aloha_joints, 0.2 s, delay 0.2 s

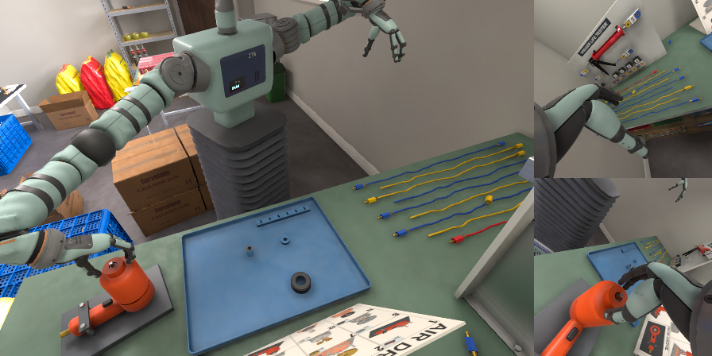R joints 31 74 5 43 156 -149 -46, 379 -611 160, 0 0 -100, 16 99 0, 47, tips 13 9 105, 20 69 105, 6 69 105. L joints 93 85 -54 124 115 -102 94, 455 233 362, 0 0 -100, -100 0 0, 81, tips 13 10 103, 18 -89 104, 3 -90 105. Torso joints 251. Base. Camera 846 -544 609, -61 47 -64, 67 73 -10
[1.615, 1.483, -0.951, 2.159, 2.002, -1.786, 1.648, 1.00, 0.013, 0.010, 0.103, 0.018, -0.089, 0.104, 0.003, -0.090, 0.105, 0.549, 1.284, 0.083, 0.757, 2.721, -2.599, -0.810, 0.59, 0.013, 0.009, 0.105, 0.020, 0.069, 0.105, 0.006, 0.069, 0.105, 0.251, 0.000, 0.000, 0.000]

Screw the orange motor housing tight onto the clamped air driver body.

[1.615, 1.483, -0.951, 2.159, 2.002, -1.786, 1.648, 1.00, 0.013, 0.010, 0.103, 0.018, -0.089, 0.104, 0.003, -0.090, 0.105, 0.537, 1.276, 0.100, 0.759, 2.695, -2.578, -0.816, 0.49, 0.013, 0.014, 0.105, 0.020, 0.064, 0.105, 0.005, 0.064, 0.105, 0.251, 0.000, 0.000, 0.000]
